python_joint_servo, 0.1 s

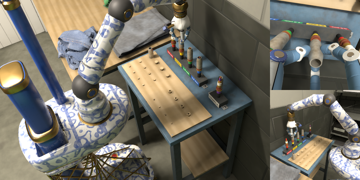R joints -12 39 2 74 -1 67 -53, 595 130 146, 0 0 -100, 38 92 0, 20, tips 0 -17 146, 17 10 146, -15 9 145. Torso joints 498. Base. Camera 1 -877 1101, 19 65 -74, 89 -43 -14
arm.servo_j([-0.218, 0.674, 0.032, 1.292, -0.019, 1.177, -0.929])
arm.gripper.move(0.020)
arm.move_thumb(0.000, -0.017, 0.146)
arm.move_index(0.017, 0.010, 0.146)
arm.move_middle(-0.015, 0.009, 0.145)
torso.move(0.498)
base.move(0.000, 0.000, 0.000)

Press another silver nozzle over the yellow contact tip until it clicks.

arm.servo_j([-0.217, 0.686, 0.033, 1.307, -0.020, 1.150, -0.928])
arm.gripper.move(0.006)
arm.move_thumb(0.000, 0.005, 0.134)
arm.move_index(-0.010, -0.008, 0.127)
arm.move_middle(0.010, -0.006, 0.129)
